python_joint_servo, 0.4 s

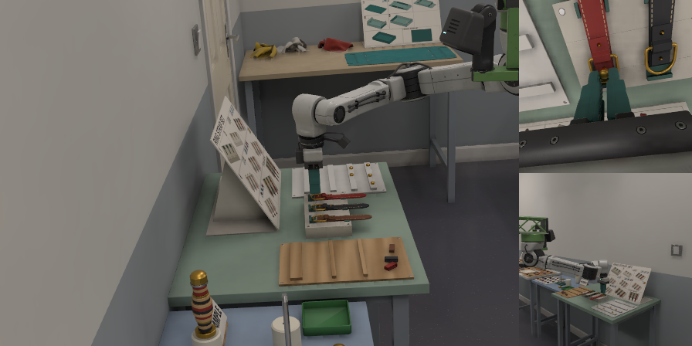R joints 43 77 -92 104 77 -91 49, 867 22 57, 0 0 -100, -21 98 0, 11. Torso joints 356. Base. Camera 489 1775 805, 27 -89 -36, -96 -26 -9
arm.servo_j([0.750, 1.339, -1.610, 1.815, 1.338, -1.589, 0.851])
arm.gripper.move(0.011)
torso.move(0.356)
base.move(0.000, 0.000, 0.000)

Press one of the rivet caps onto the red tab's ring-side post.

arm.servo_j([0.751, 1.320, -1.626, 1.805, 1.315, -1.575, 0.844])
arm.gripper.move(0.000)
